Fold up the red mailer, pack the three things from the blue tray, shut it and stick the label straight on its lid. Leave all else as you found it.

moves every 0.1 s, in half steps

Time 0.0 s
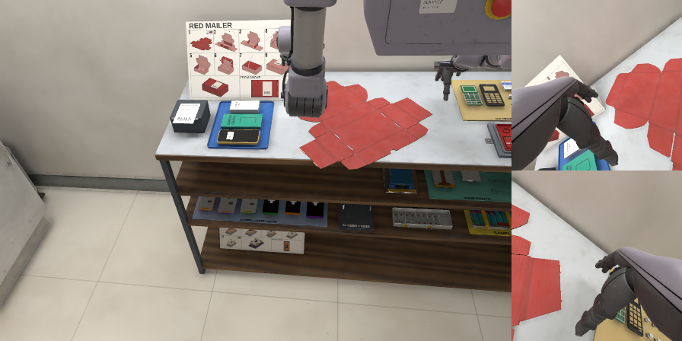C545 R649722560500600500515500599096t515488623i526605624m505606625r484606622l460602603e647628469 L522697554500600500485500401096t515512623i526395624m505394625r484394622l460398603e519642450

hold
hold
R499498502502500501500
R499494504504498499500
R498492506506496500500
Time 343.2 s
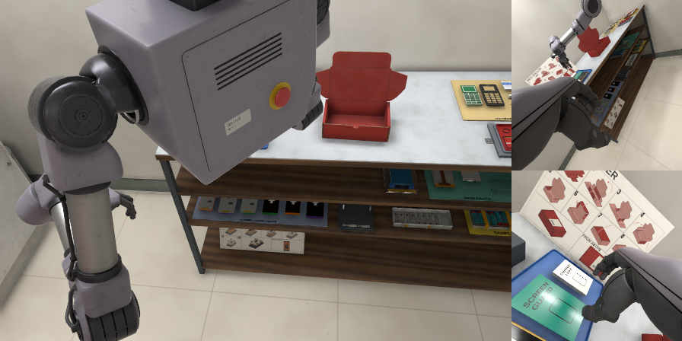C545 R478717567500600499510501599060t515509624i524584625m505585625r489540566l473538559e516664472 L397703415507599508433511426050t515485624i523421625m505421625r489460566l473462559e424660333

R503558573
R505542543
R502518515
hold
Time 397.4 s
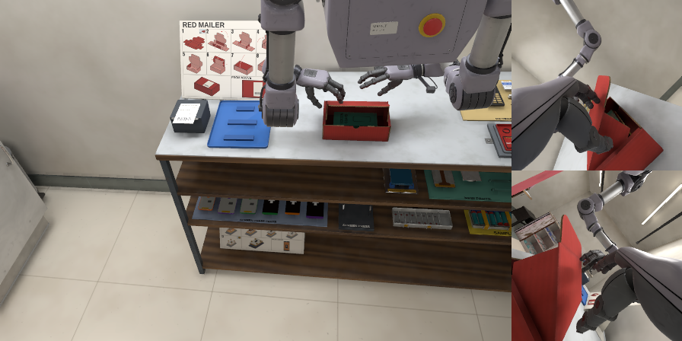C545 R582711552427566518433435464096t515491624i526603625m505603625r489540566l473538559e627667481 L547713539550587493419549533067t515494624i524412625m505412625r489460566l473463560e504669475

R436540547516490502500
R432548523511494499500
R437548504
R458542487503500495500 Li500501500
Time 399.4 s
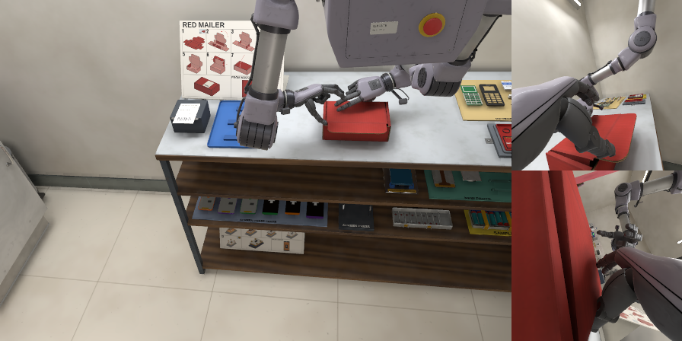C545 R566730555433569527432457441096t512490623i526606624m505604625r489540566l473538559e611665490 L547710524574566485435562456083t515503624i525404625m505404625r489460566l473463560e489662448

Rt506501501i499490503 L505508474473472491500
Rt507501501i499489503 L505508474473474491500
Rt508501501i499488503 L505508474474474489500
R498512491499502502500t509502500i499487503 L505508472474472489500
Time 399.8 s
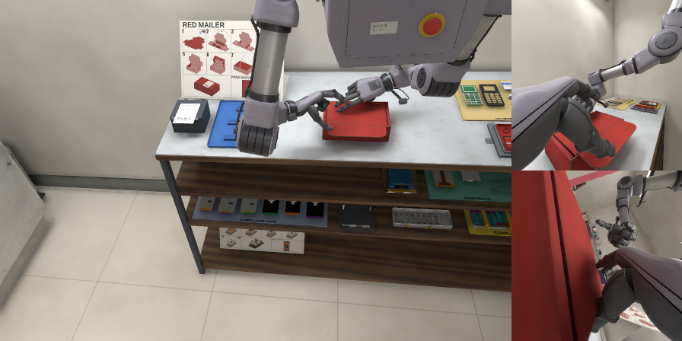C545 R566731555434570528431459440096t512489623i526604624m505604625r489540566l473538559e611665490 L549711519581557489453554431083t515503624i525404625m505404625r489460566l473463560e489659439

Rt509503500i499486503 L505508472473472491500
Rt509503501i499486504 L507508473475474491500
Rt509504502i499486503 L505508472475474491500
L505508472473474491500
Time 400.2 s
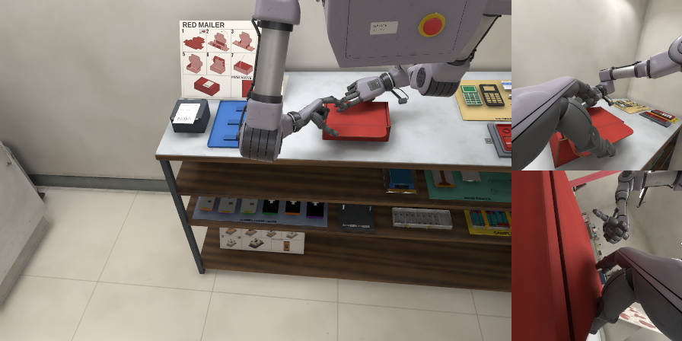C545 R566731555434570527432459439096t514491623i526603625m505604625r489540566l473538559e611665490 L550713514587550496471543414083t515503624i525404625m505404625r489460566l473463560e492655430

L505508472472474490500
Rt508503501 L507508475474472489500
L509510475473472491500
L515514473471476492500
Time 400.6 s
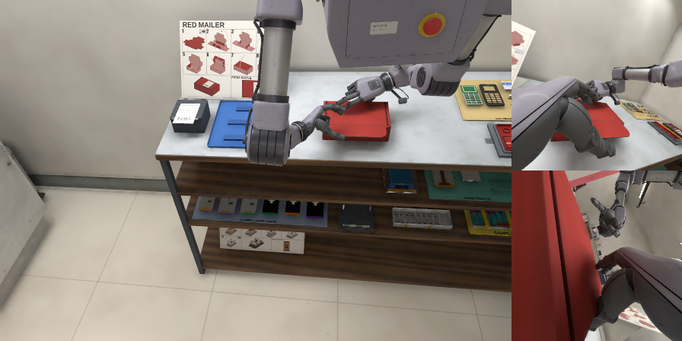C545 R565731555434570527432459439096t515492623i526602625m505604625r489540566l473538559e611665491 L552714510590543504492526404083t515503624i525404625m505404625r489460566l473463560e497651422

L526520474470478494500
L538530475468480496500
L543536478468484498500
L528536487480492499500
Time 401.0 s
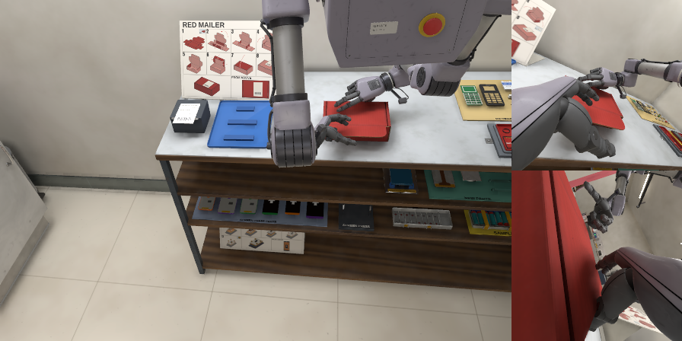C545 R565731555434570527432459439096t515492623i526602625m505604625r489540566l473538559e611665491 L559720505591541508507503400083t515503624i525404625m505404625r489460566l473463560e511648417

L510536492492496500500
L499534498
L501534498
R501514490 L499534502
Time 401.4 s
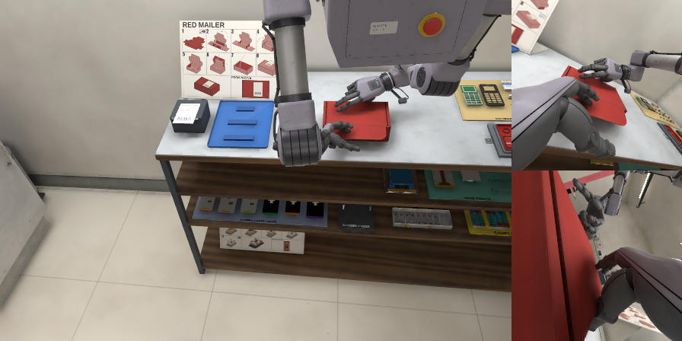C545 R565731555434570527432459439096t516492623i526602625m505604625r489540566l473538559e611665491 L560726505591540508509501400083t515503624i525404625m505405625r489460566l473463560e512651420

L501534504
L500532506
L502530507m500498501
L502522507
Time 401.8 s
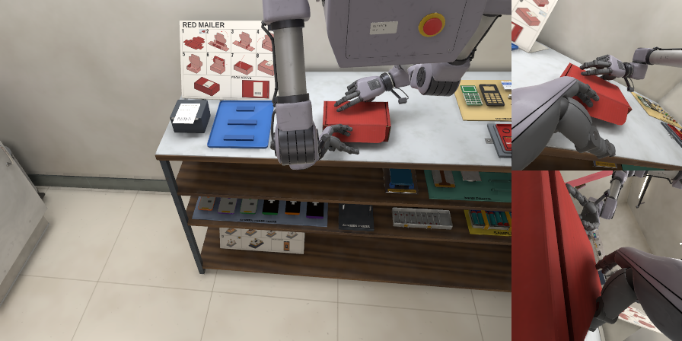C545 R565731555433569527432458439096t516491623i526602625m505604625r489540566l473538559e611665491 L561731507591540509509503400080t515503624i525404625m505410625r489460566l473463560e511654424

L502518499m500492500
Rt506503501 L499516479m500489500
L495514457m500488500
L490510444m500489500
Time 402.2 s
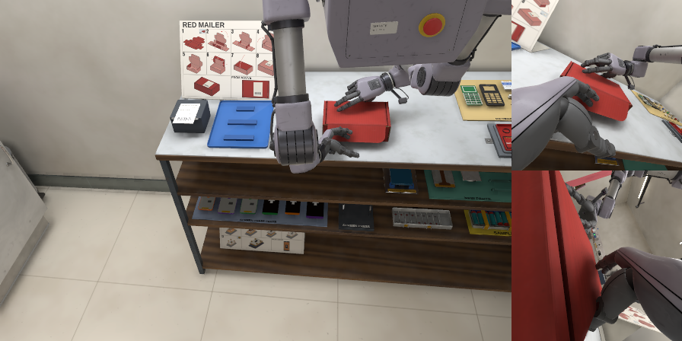C545 R566731555433569527432458440096t516491623i526602625m505604625r489540566l473538559e611665491 L560732504591541510509503400083t515503624i525404625m505405625r489460566l473463560e510653423

Rt505502501 L487504441m500492500
L490506446m500496500
L492510461m500500499
Rt505504501 L495508478m500504500
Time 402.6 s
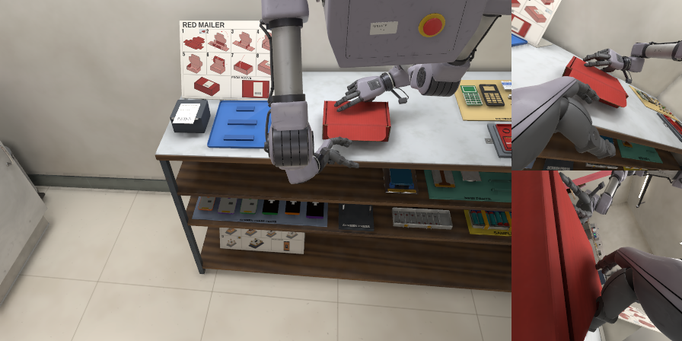C545 R566731555434570527432459440096t516490623i526602625m505604625r489540566l473538559e611665491 L558734494591541508509500400086t515503624i525404625m505398625r489460566l473463560e508650419

Lm500505500
Lm500504500
Lm500503500
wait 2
L499500496
L500500494
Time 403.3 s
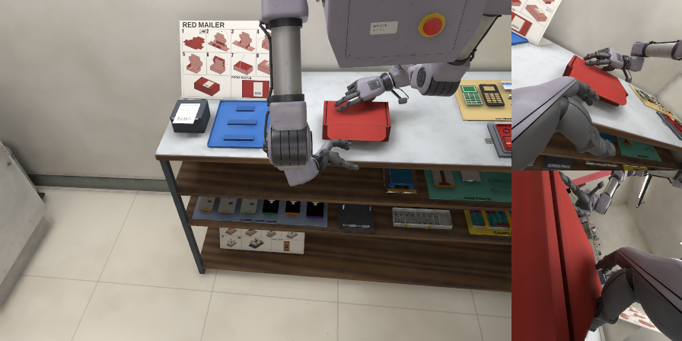C545 R566731555434570527432459440096t515492623i526602625m505604625r489540566l473538559e611665491 L558734493591541508509500400083t515503624i525404625m505404625r489460566l473463560e507650419

hold
hold
hold
hold
hold
hold
hold
hold
hold
hold
hold
hold
hold
Rt504502501
hold
hold
L499500496
hold
Rt505503501
hold
hold
Rt506503501
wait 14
Rt507503501
hold
hold
hold
hold
hold
hold
hold
hold
Rt506502500
hold
hold
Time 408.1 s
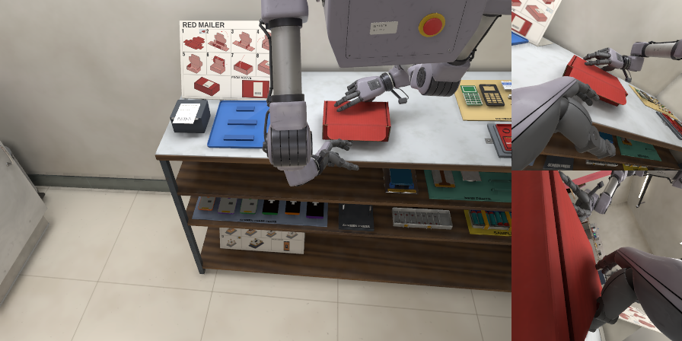C545 R565731555434570527432459440095t516493623i526601625m505604625r489540566l473538559e611665491 L558734493591541508509500400083t515503624i525404625m505404625r489460566l473463560e507650419

Rt505501501 L501498502
Rt505501501 L503496511
L505496520
Rt505502501 L505498522
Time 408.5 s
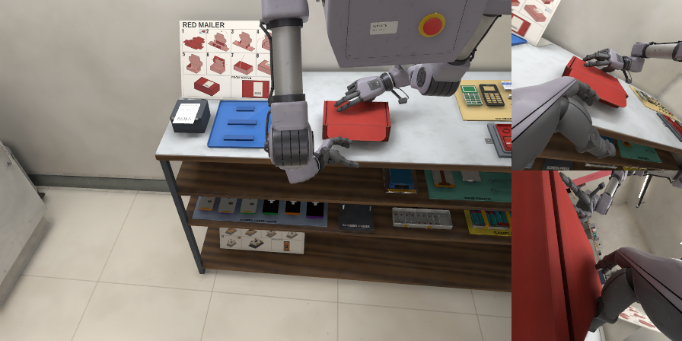C545 R566731555434570527432459440096t515492623i526602625m505604625r489540566l473538559e611665491 L559733496591541508509500400083t515503624i525404625m505404625r489460566l473463560e508651420

R501510490 L504498524
R501506490 L504496524
R500500492498504501500 L507490527m500495499
R502494494495504503500 L509484527m500491499
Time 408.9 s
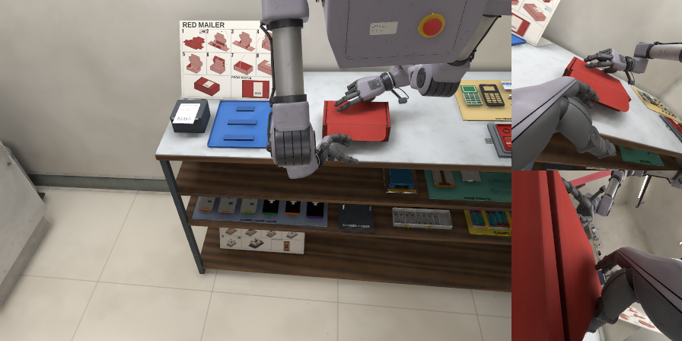C545 R566730555433570527432458440096t516489623i525599626m505604625r489540566l473538559e611665490 L559733499591541508509499400079t515503624i525404625m505413626r489460566l473463560e510652421

R502492494495506505500 L508480523m500488499
R499492496492506506500t504505501 L507476519m500486499
R497494495490506506500 L507474519m500485499
R499494498490506506500t503505501 L507472520m500485499
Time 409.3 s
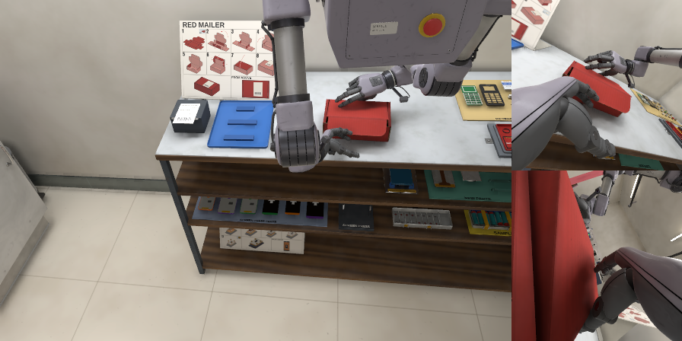C545 R566727555431568524433452444093t517491623i525593627m505604625r489540566l473538559e612665491 L560729502591541508510499400080t515503624i525404625m505410625r489460566l473463560e512651420

R501494498488506507500i500497501 L508472525m500484499
R502494501485506509500t502502501 L509474529m500484499
R501494502485508510500i500499500 L509478536m500484498
R501496502485508509500t501502500i500501499 L508484539
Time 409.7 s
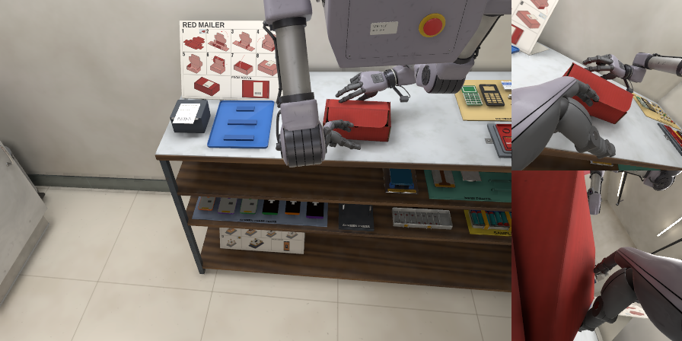C545 R566724556427565521435442452091t517491624i525592628m505604625r489540566l473538559e615664493 L561724507591541508509499400084t515503624i525404625m505404626r489460566l473463560e515650420

R501498502488506507500t500503500i500502499 L508490541
R501498502490506508500i500503499 L508494541
R502500501493504504500i500501500 L506498539m500492498
R501500498496502501500t499501500 L506500533m500494499
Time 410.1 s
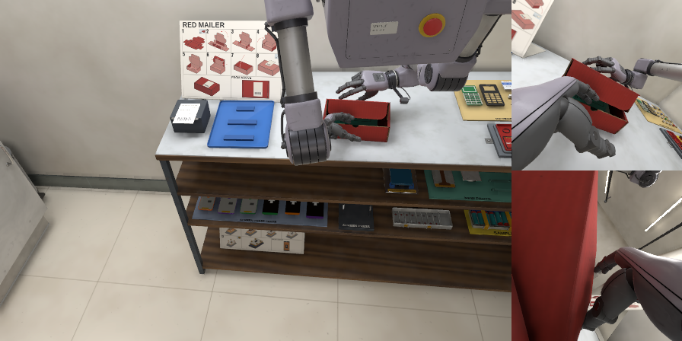C545 R566724557424562519436435459089t517494624i525594627m505604625r489540566l473538559e617664495 L563723514591541508509499400086t515503624i525404625m505398625r489460566l473463560e517653424

R499502498502498499500 L503500521m500496499
R499504496507496496500i500501500 Lm500498499
Rt499498501i500502500 L499500504m500499500
R498506493t499496500 L499500502m500499500
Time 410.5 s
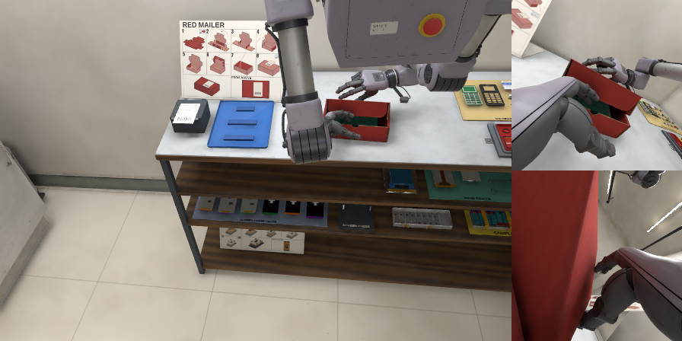C545 R566723557425563519436436457090t516494624i525594627m505604625r489540566l473538559e616664494 L563723517591541508509499400085t515503624i525404625m505400625r489460566l473463560e518654426

Rt499496500i500502500 Lm500499500
R499504496 Lm500499500
Ri500502499 Lm500499500
Ri500503499 Lm500501500
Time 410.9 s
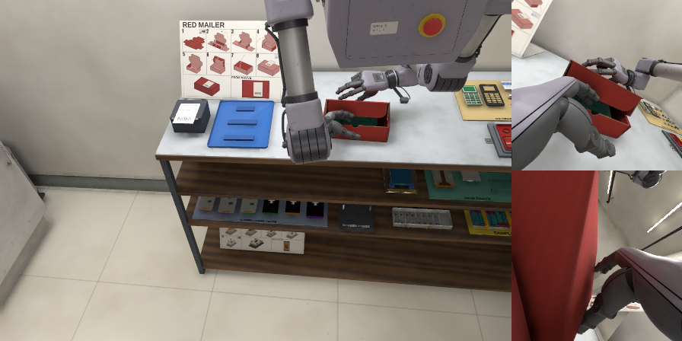C545 R566724557425563519436436457095t515490624i525595627m505604625r489540566l473538559e616664494 L563723517591541508509499400085t515503624i525404625m505402625r489460566l473463560e518654426

Ri500504499
R499502496501500498500
hold
Lm500499500
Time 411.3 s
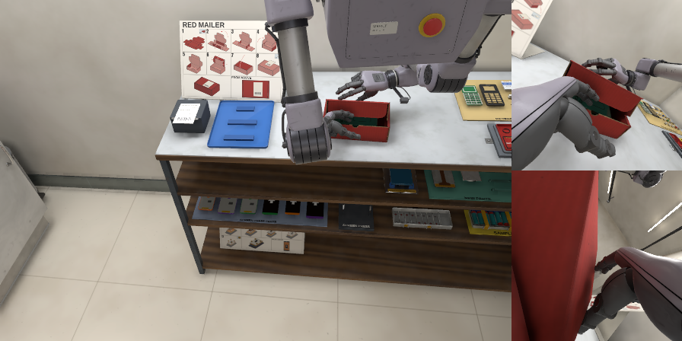C545 R566724557425563519435437457096t515490624i525598627m505604625r489540566l473538559e616664494 L563723517591541508509500400084t515503624i525404625m505404625r489460566l473463560e518654426

R499506496505496495500 L500502500
R498508493510494492500i500502499 L501502496
R496510491513494489500 L500502494
R497512489515494490500 L499500489
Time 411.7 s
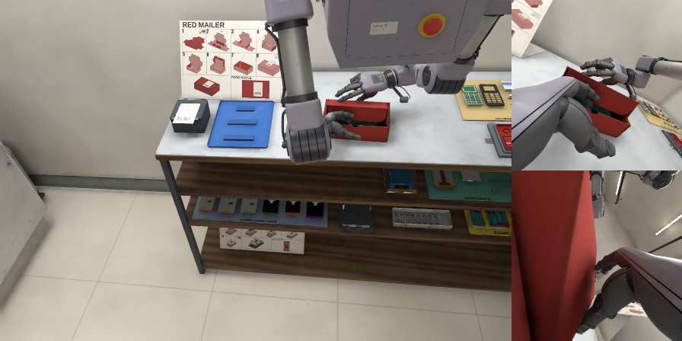C545 R566725556428566522434444451096t515490624i525599626m505604625r489540566l473538559e615665492 L563724516591541508509500400083t515503624i525404625m505405625r489460566l473463560e518654425

R497514489515494490500 L496500484
R497516489513494489500i500499501 L495498478
R499518489511496489500i500498501 L492498467m500496499
R499520489511496490500 L490496458
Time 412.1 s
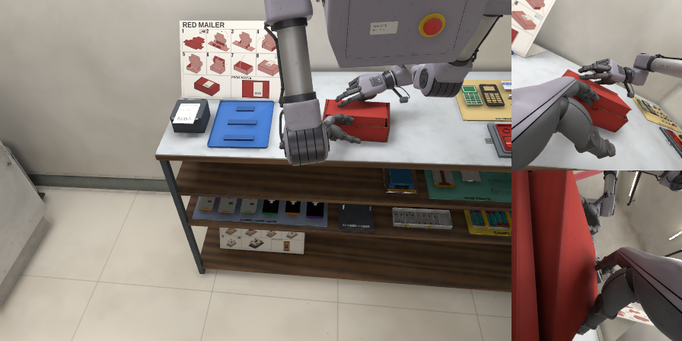C545 R566728555432568526432453444096t513490624i525599626m505604625r489540566l473538559e612665490 L562723511591541508509500400084t515503624i525404625m505403625r489460566l473463560e516652422

R498522491510496492500 L490492452m500499500
R498524491508498494500 L490490452m500501500
R498526491 L492486459
R498528491501500498500t505501501 L494480467m500501500
